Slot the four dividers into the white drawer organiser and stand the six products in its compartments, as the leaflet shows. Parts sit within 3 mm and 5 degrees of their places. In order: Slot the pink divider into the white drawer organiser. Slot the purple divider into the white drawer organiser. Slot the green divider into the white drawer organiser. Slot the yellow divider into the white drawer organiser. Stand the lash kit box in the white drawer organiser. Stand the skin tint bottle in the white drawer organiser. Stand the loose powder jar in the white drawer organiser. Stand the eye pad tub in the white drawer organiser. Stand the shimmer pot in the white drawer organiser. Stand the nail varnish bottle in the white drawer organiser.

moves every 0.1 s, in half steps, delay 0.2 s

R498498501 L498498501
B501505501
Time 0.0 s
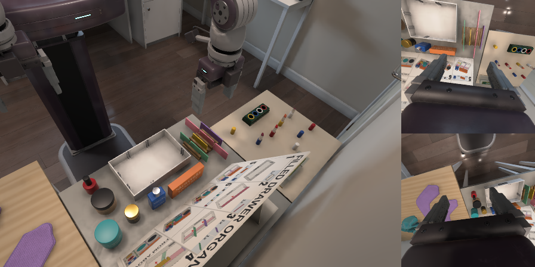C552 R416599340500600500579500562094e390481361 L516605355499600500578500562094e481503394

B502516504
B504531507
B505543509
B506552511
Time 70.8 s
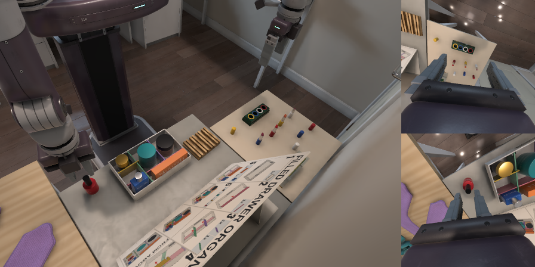C552 R438640316501600500590499543030e426517341 L566605412500600500565500576094e522500436

R498544501
R498538501
R498528501498500501500
R499514503
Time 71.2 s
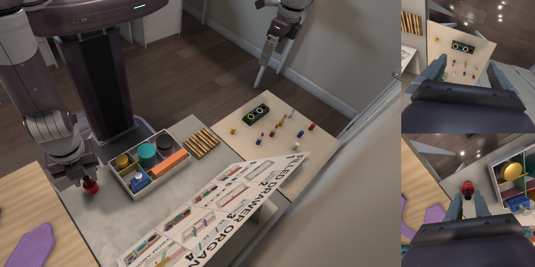C552 R438648317500600500590500543030e428524339 L566605411500600500565500576094e522500436

R499502503500500500470
hold
hold
hold
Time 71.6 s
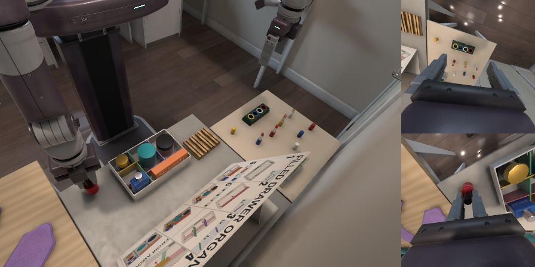C552 R438651317500600500590500543015e429528338 L566605412500600500565500576094e522500436

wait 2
R498486501
R501470502
R514450507
R532438514
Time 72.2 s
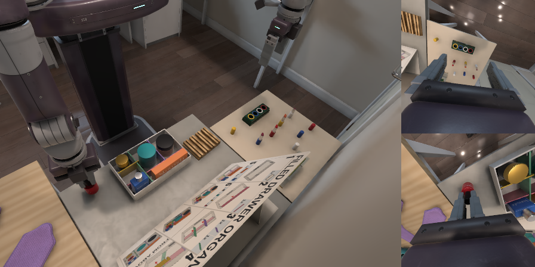C552 R438650316500600500590500543014e428527338 L566605411500600500565500576094e522500436

R562444523
R585458531
R592474532500498500500
R584488529
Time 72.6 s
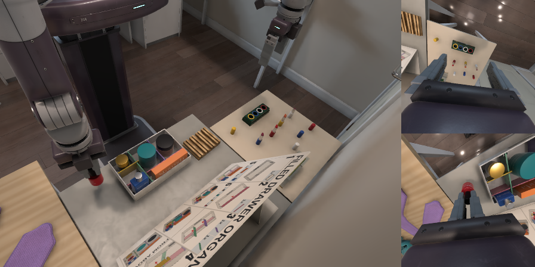C552 R445639319500600499590501543014e432517344 L566605412500600500565500576094e522500436

R560502522
R532508512
R513506505
hold
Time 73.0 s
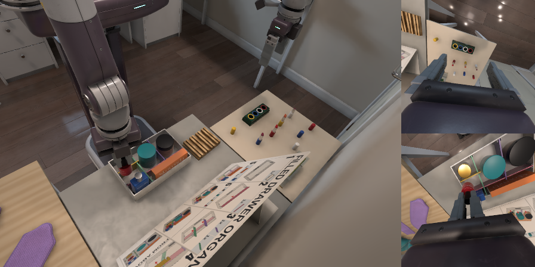C552 R463636325499600499590501544014e442517351 L566605412500600500565500576094e522500436

R498500501
hold
hold
hold
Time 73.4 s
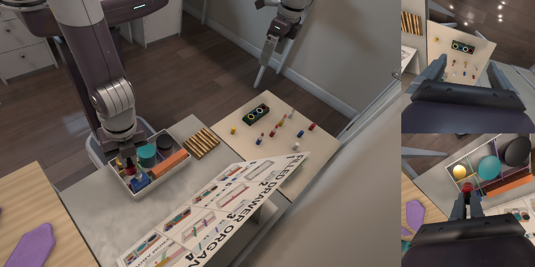C552 R465637326500600499590501544014e444518351 L566605412500600500565500576094e522500436

R498508501
R496520500502500499500
R496530500
R500536500
R498538501
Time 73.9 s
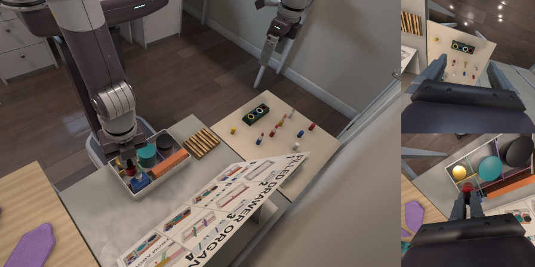C552 R465640326500600500590500544014e444520350 L566605412500600500565500576094e522500436

R498532501
R498524501
R498514501
R497506503
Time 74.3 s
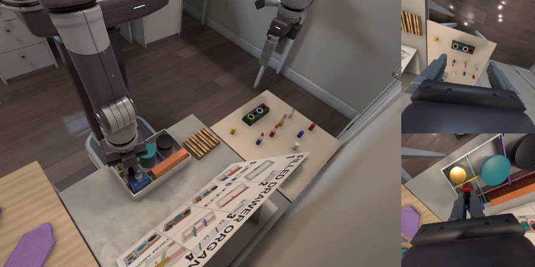C552 R465648325500600500590500544014e445527348 L566605412500600500565500576094e522500436

hold
hold
R498500501500500500511
hold
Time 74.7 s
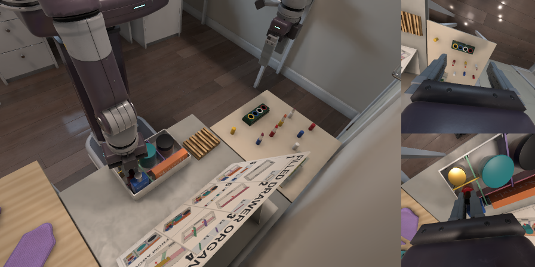C552 R465650325500600500590500544014e446529348 L566605412500600500565500576094e522500436

hold
hold
R498492501
R498480501
R497460503
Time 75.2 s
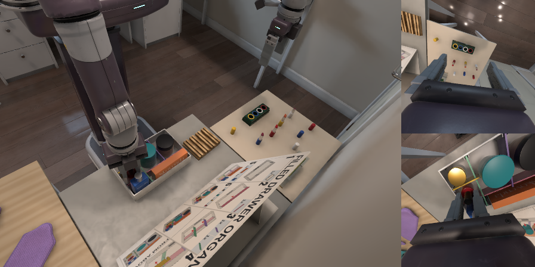C552 R465650325500600500590500544025e446529348 L566605412500600500565500576094e522500436

R495436504
R490416511500500500510
R477406523
R467410534500500500519
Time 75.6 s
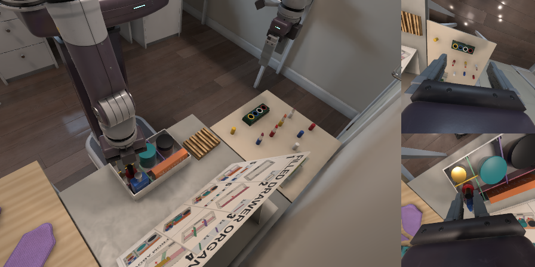C552 R464642326500600500590500544025e444521350 L566605412500600500565500576094e522500436

R463424540
R468444536503500501504
R475464524
R486482513
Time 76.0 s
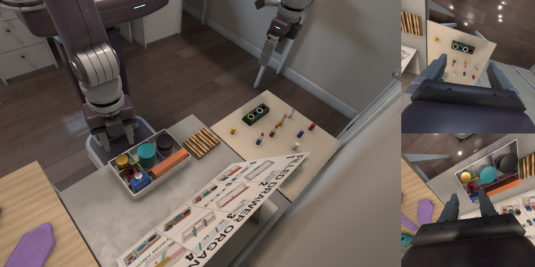C552 R458623332501600499590500544046e437503358 L566605412500600500565500576094e522500436

hold
hold
hold
R496498502
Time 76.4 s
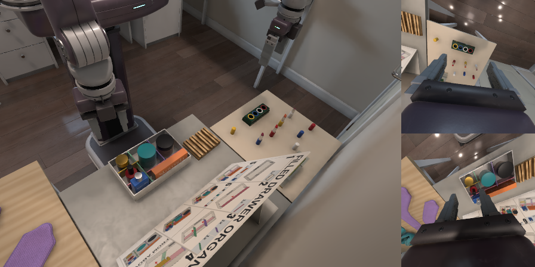C552 R455618335500600500590500544050e434499360 L566605412500600500565500576094e522500436

hold
hold
hold
hold
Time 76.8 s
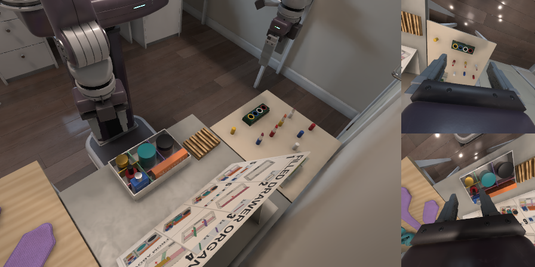C552 R455618336500600500590500544050e434499360 L566605412500600500565500576094e522500436

hold
hold
hold
hold
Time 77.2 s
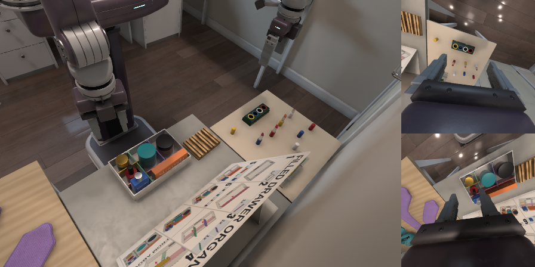C552 R455618335500600500590500544050e434499360 L566605412500600500565500576094e522500436

hold
hold
hold
hold
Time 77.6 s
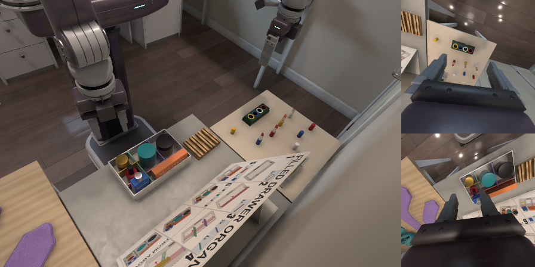C552 R455618336500600500590500544050e434499360 L566605412500600500565500576094e522500436

done
